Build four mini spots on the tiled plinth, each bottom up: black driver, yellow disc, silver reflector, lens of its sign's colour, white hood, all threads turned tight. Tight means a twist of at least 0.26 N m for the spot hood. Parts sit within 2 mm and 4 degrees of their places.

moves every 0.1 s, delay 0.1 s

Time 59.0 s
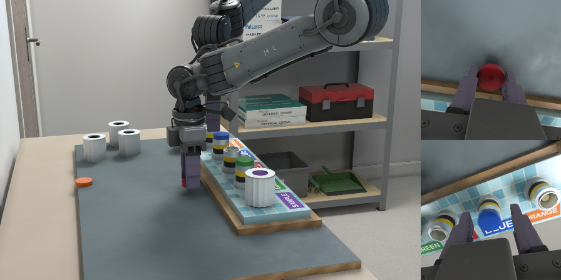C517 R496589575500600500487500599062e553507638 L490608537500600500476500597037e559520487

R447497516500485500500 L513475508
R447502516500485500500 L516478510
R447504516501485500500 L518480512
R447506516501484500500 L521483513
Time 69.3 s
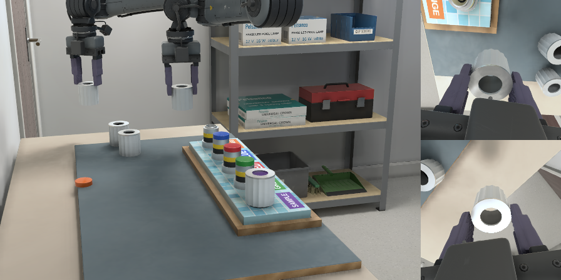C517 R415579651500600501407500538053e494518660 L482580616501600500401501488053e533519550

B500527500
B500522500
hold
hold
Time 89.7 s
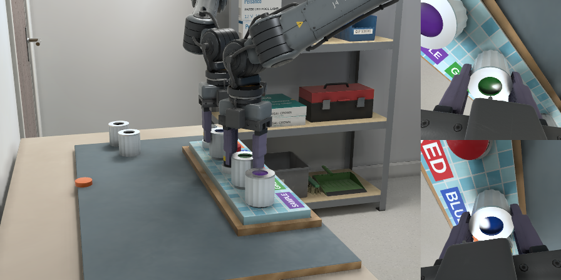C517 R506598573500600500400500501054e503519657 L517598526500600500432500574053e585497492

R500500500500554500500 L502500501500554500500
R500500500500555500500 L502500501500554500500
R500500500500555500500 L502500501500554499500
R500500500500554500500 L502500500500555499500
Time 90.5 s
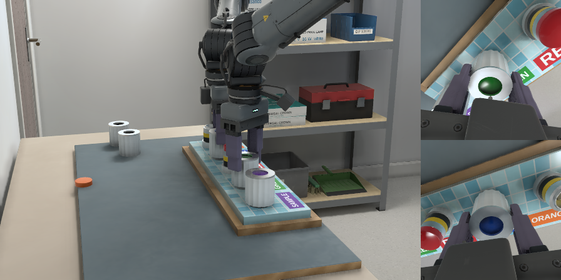C517 R506598573500600500500500600054e516519660 L517598527500600500574500567053e565492472

R500500500500555500500 L502500499500554500500
R500500500500554500500 L502500499500555499500
R500500500500554500500e516499490 L501500499500555499500
R500500500500555500500 L501500499500555499500
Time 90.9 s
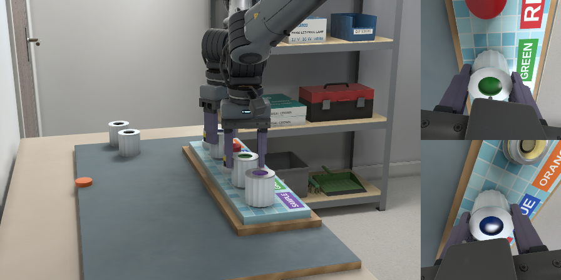C517 R506598573499600501574500567054e522519656 L517598527500600500600500491053e556490468

R500500499499555500500 L501500499500554499500
R500500499499555500500e524496484 L501500499500554499500
R500500499499555500500 L500500499500555499500
R500500499500554500500 L500500499500555499500
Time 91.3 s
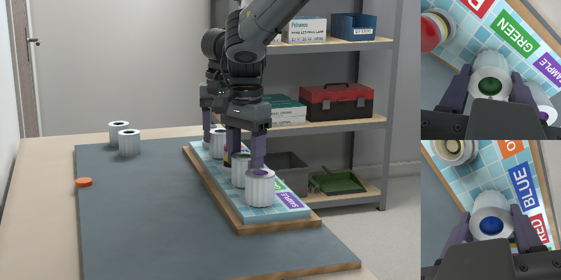C517 R506598573500600501599500489054e531518650 L518598527500600500560500420053e549488465

R500500499500552500510e527490478 L500500499500552500510
R500500500500539501500 L500500499500539500500
R500500500500524501500 L500500500500524499500
R500500500500511500500 L500500500500512499500
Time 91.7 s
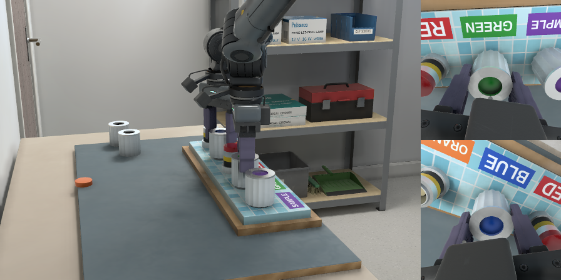C517 R506598573500600501571500429059e542514641 L518598527500600500497500400053e543486463

hold
hold
hold
hold
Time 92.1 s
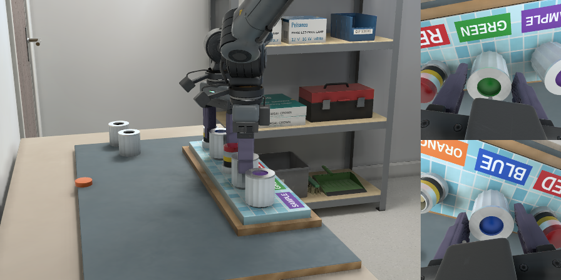C517 R506598573500600501566500425064e544513639 L518598526501600500490500400063e542486463

hold
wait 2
R500500500500478500500 L499500500500477500500
R499500499500456500500e476511522 L500500500500453500500
R499500500500448500500 L501500501500445500500
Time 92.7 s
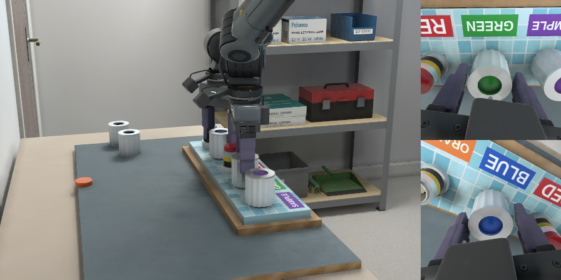C517 R506598573500600501582500443064e542514641 L517598526501600500515500401063e542486464

R500500500500447500500 L500500500499445500500
R501500500500448499500e476506522 L500500499499446500500
R500500501500448499500 L500500500500446500500
R500499500500448499500 L499500501500445500500
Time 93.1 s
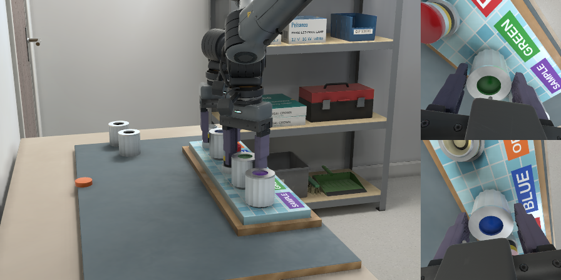C517 R506598573500600501598500519064e529518651 L518598526501600500583500444063e550488465

R501499499499448499500 L500500500499445500500
R500500500499448499500 L500500500499445500500e515504507
R500500500500448500500 L500500501500445500500
R500500499500448500500 L499500500500445500500
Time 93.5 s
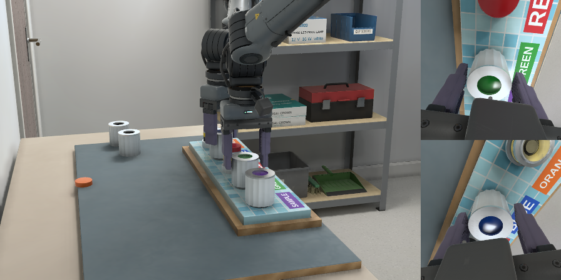C517 R506598573500600501554500584064e522519657 L518598527501600500597499525063e557490468

R500500500500449499500 L501500499499445500500
R500500500500448499500 L501500500499445500500
R500500500500448499500 L500500501500445500500
R500500500500448499500 L499500500500445500500
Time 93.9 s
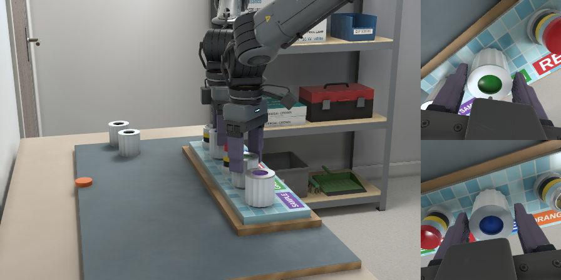C517 R506598573500600501478499597064e515519659 L518598527501600500546500589063e566492473

R500500500500448500500 L500500500500446500500
R500500500500448500500 L500500500500445500500
R500500500500448499500e484500495 L500500500499445500500e526507528
R500500500500448499500 L500500500499446500500
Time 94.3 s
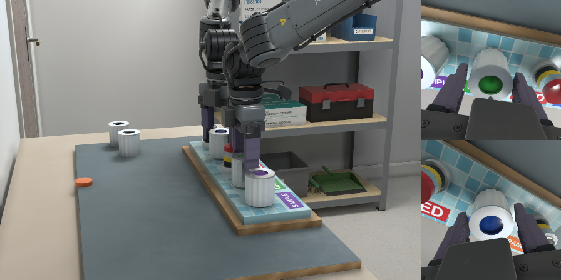C517 R506598573499600500414499552064e510519660 L518598527501600501465500594063e578495483

R499500500500448500500 L499500500499446500500
R501500500500448499500 L500500500500445500500e525506542
R501500500501448499500 L500500500500445500500
R500500499500448500500 L499500500499446500500
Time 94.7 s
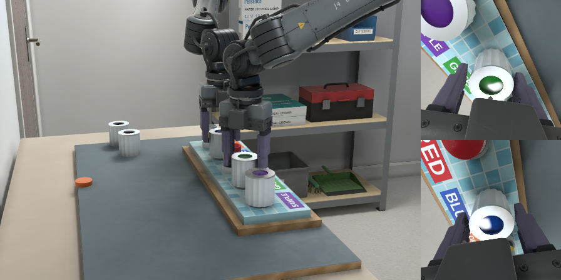C517 R506598573500600500406500465064e499518655 L518598527501600501404500526063e592499506

R500500499500448500500 L500500501499446500500
R499500501501449500500 L499500501499446500500e510501546
R500500500500449499500 L500500499499446500500
R500500499500448499500 L499500499499446500500e502501545
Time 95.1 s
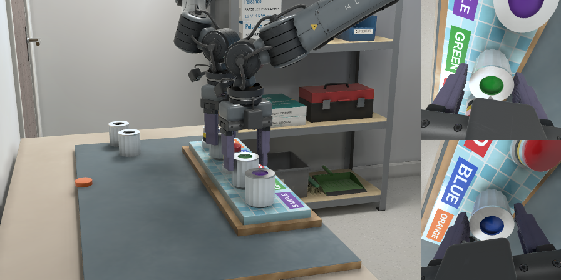C517 R506598573500600500460500409064e487515649 L518598526501600500416501446063e597500528

R500500501500448500500 L499500501499446500500
R500500500500448500500 L500500500499446500500e494500545
R500500500501448500500 L500500500499448500484e487499551
R500500499501448499500 L499500499499461500500
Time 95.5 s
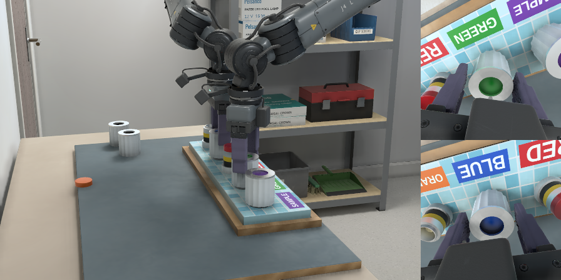C517 R506598573499600500538500407064e474510640 L518598527501600500483501402063e593500550

R500499500500448499500 L499500500499477500500e493499518
R500499499500448500500 L500500499499490500500e499500502
R500500500500450500484
R500500500500462499500 L500500500
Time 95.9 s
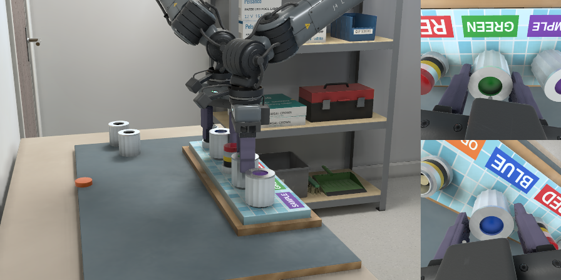C517 R506598573499600500588501453064e467504633 L518598527501600500505500400054e591500555

R500500500500477499500
R501500499500489500500
hold
hold
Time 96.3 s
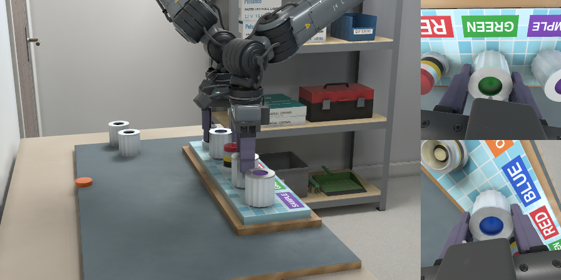C517 R506598573500600500599500483054e463500628 L518598527501600500504500400054e591500555

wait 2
R500500499500523500500 L500500500501522500500e508500481
R500500499500546500500 L500500500501545500500
R500500499500554500500 L500500500501553500500
R500500499500554500500 L500500500501553500500e508500456
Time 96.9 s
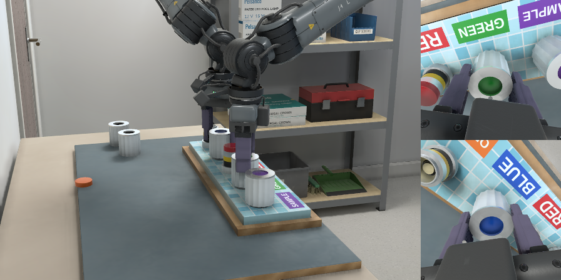C517 R506598573500600500582500443054e468505634 L518598527501600500462500407054e596500542

R500500499500554500500 L500500500501554500500
R500500499500554500500 L500500501501554500500
R500500500500554500500 L500500501500553500500e496499452
R500500500500554500500 L500500501500553499500
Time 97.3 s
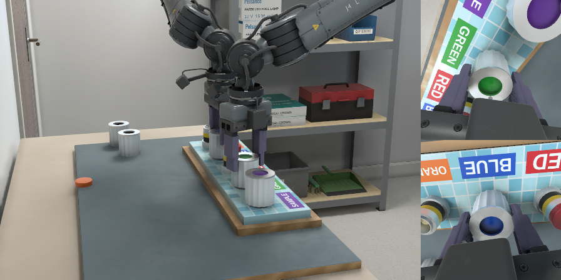C517 R506598573500600500514500401054e479512644 L517598526500600500407500464054e596500521

R500500500500554500500 L500500501500553499500e487498450
R500500500500554500500 L501500501500554500500
R500500500500554500500 L501500501500553500500
R500500500500553500500 L501500501500552499500e476495456
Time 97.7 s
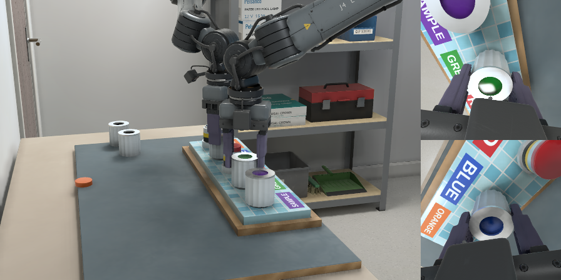C517 R506598573500600500436500423054e492517652 L517598527500600500410500543054e589498499

R500500500500553500500 L501500501500553499500
R500500500500553500500 L501500501500553500500
R500500500500553500500 L501500501500553500500
R500500501500553500500 L502500500500553500500
